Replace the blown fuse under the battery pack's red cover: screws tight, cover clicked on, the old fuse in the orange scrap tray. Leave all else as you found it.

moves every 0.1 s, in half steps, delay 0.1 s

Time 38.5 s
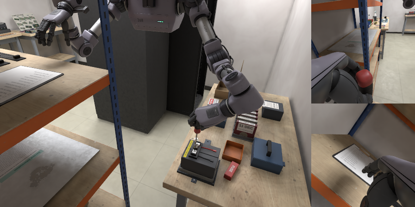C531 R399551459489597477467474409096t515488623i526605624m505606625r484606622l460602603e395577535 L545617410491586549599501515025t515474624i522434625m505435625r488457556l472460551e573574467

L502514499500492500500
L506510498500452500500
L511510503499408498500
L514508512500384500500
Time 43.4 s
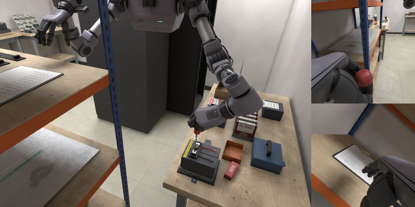C531 R399551459489597477467474409096t515488623i526605624m505606625r484606622l460602603e395577535 L544618409490586549599502517025t515474624i522434625m505435625r488457556l472460551e573574467

L514508512500384500500
L509508514501382502500
L503508516501392502500
L500508515499400503500
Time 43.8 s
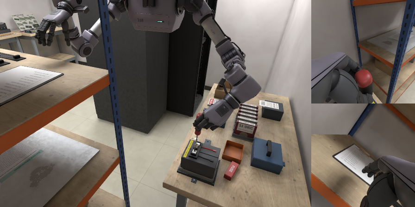C531 R399551459489597477467475409096t515488623i526605624m505606625r484606622l460602603e395577535 L546618409461587531563500578025t515474624i522434625m505435625r488457556l472460551e600578491

L499508515499408503500
L496508514499410503500
L498506513498406501500
L497506511498398501500
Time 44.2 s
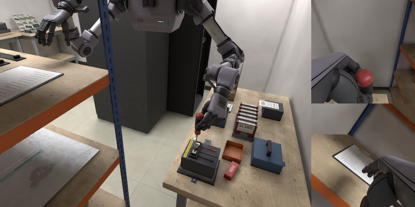C531 R399551459489597477467475409096t515488623i526605624m505606625r484606622l460602603e395577535 L546618409450587499500501600025t516474624i522434625m505435625r488457556l472460551e604584510

L497506509500392500500
L493506511500384500500
L491506511500378500500
L489506510502378499500
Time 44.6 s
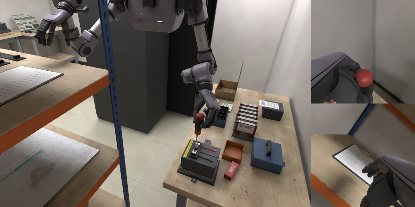C531 R399551459489597477467474409096t515488623i526605624m505606625r484606622l460602603e395577535 L546618410464586464432502573025t516474624i522434625m505435625r488457556l472460551e570603520

L487506506502380499500
L486506502501380497500
L485506500501380497500t503463484m500517493
L492500501501434497500
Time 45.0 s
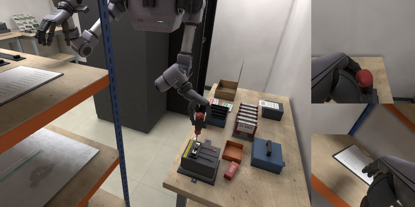C531 R399551459489597477467474409096t515488623i526605624m505606625r484606622l460602603e395577535 L545618410503586449400501497025t515474624i522434625m505435625r488457556l472460551e537602509

L501490504502512499500
L510488505500574500500
L512486498500608500500
L514490498500620500500
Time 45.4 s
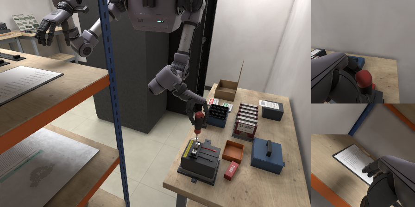C531 R399551459489597477467474409096t515488623i526605624m505606625r484606622l460602603e395577535 L545617410506586450400502491025t513474624i522434625m505434625r488457556l472460551e535601507

L513490496498624501500
L508492493498624501500
L504492492498622501500
L502494493500612500500
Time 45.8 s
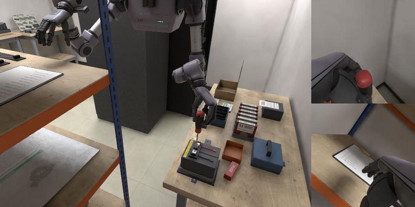C531 R399551459489597477467475409096t515488623i526605624m505606625r484606622l460602603e395577535 L546616410466587464430502571025t513474624i522434625m505434625r488457556l472460551e568603519

L502494493503604501500t507463484m500519491
L499496492503598501500
L501496491501592502500
L501496491501590502500
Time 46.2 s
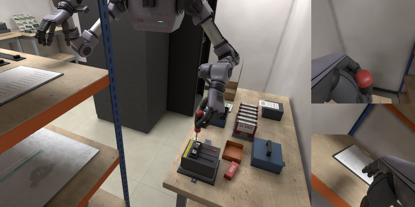C531 R399551459489597477467474409096t515488623i526605624m505606625r484606622l460602603e395577535 L545615410451587498497501600025t514474624i522434625m505435625r488457556l472460551e604584510

L501494489503590501500
L498492488503600501500
L493492490501608502500
L489492493501618502500
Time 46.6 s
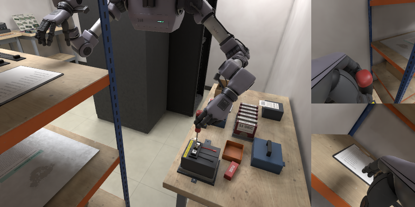C531 R399551459489597477467474409096t515488623i526605624m505606625r484606622l460602603e395577535 L546615410460587529560500580025t515474624i522434625m505435625r488457556l472460551e603576492

L489492497503618501500
L489490499503584501500
L492492502503536501500
L501498504
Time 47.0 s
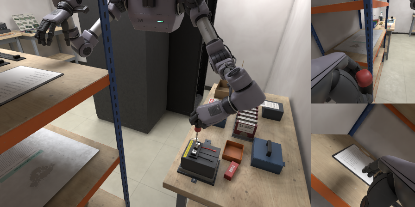C531 R399551459488597477467474409096t515488623i526605624m505606625r484606622l460602603e395577535 L544614409489587549598502519025t515474624i522434625m505435625r488457556l472460551e576574468

hold
hold
hold
hold
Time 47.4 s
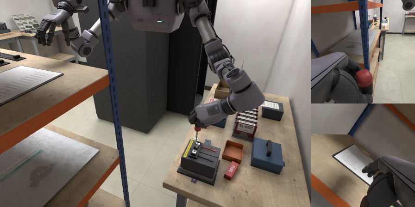C531 R399551459489597477467474409096t515488623i526605624m505606625r484606622l460602603e395577535 L545614410491586550599502515025t515474624i522434625m505435625r488457556l472460551e574574467

L499508498
L497514499
L497516499
L499514498
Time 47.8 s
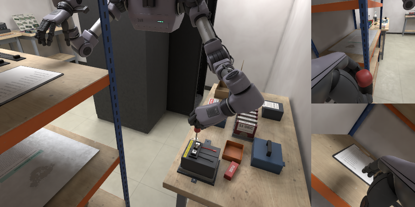C531 R399551459489597477467474409096t515488623i526605624m505606625r484606622l460602603e395577535 L544616410491586550599502516025t515474624i522434625m505435625r488457556l472460551e574574467

L502516499
L502514499499492498500
L506512500499452498500
L511508503499408498500
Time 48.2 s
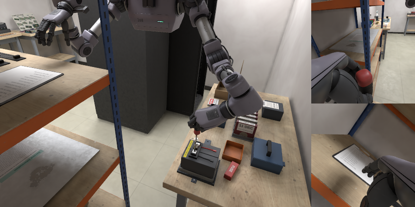C531 R399551459489597477467474409096t515488623i526605624m505606625r484606622l460602603e395577535 L544618409489586549598501520025t516474624i522434625m505435625r488457556l472460551e573574467

L516508512500384500500
L509508514501384502500
L505508515501390502500
L501508516499402503500
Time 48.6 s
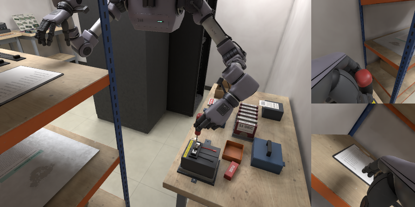C531 R399551459489597477467475409096t515488623i526605624m505606625r484606622l460602603e395577535 L546618408458587527555500584025t516474624i522434625m505435625r488457556l472460551e600578491

L499508515499406503500
L499506515499408503500
L498506513498406501500
L498506513500398500500
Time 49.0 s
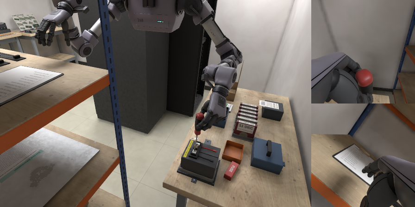C531 R399551459489597477467474409096t515488623i526605624m505606625r484606622l460602603e395577535 L546618409450586495492502600025t516474624i522434625m505435625r488457556l472460551e604584510

L495506512500390500500
L495506510500384500500t503463484m500518492
L490506509500382500500
L488506508502380499500
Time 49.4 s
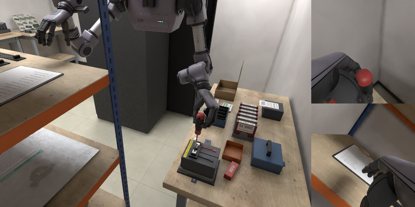C531 R399551459489597477467474409096t515488623i526605624m505606625r484606622l460602603e395577535 L546618410468586460424501565025t516474624i522434625m505435625r488457556l472460551e570603520

L486506509502380499500
L485506505501378497500
L486506502501380497500
L492500501502436499500
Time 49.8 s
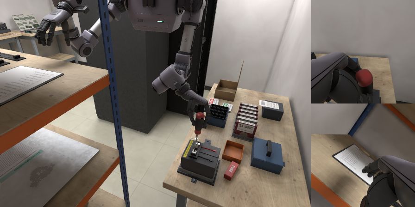C531 R399551459488597477467474409096t515488623i526605624m505606625r484606622l460602603e395577535 L545618410509586450401502486025t515474624i522434625m505435625r488457556l472460551e537602509

L501490502502510499500
L510486505500574500500
L513486500500608500500
L513490496500624500500
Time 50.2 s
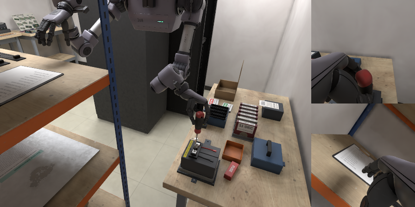C531 R399551459489597477467474409096t515488623i526605624m505606625r484606622l460602603e395577535 L545617411501586450400502500025t515474624i522434625m505435625r488457556l472460551e535601507

L513492494498626501500
L508492491498626501500
L504492492498622501500
L501492491500616500500
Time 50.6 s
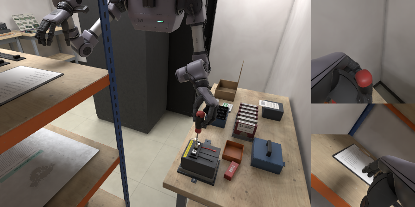C531 R399551459489597477467475409096t515488623i526605624m505606625r484606622l460602603e395577535 L546616410462587468438502578025t515474624i522434625m505435625r488457556l472460551e567603519

L502494493501602502500
L499496492501596502500
L501496491503590501500
L501494489503588501500
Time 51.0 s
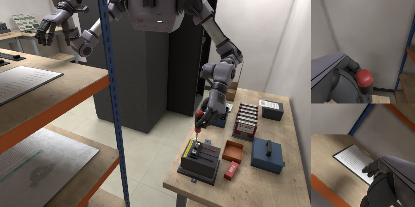C531 R399551459489597477467475409096t515488623i526605624m505606625r484606622l460602603e395577535 L545615410451587501505502600025t514474624i522434625m505435625r488457556l472460551e604584510

L501494489503592501500
L499494490501602502500
L493494490501610502500
L487492492501618502500
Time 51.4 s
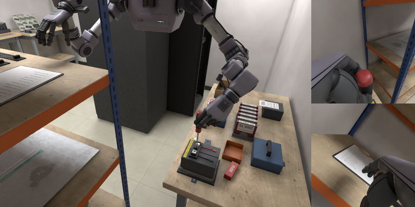C531 R399551459489597477467474409096t515488623i526605624m505606625r484606622l460602603e395577535 L546615409463587532567501575025t514474624i522434625m505435625r488457556l472460551e603576492

L484492497503620501500
L487490500503584501500
L492490502503538501500
hold
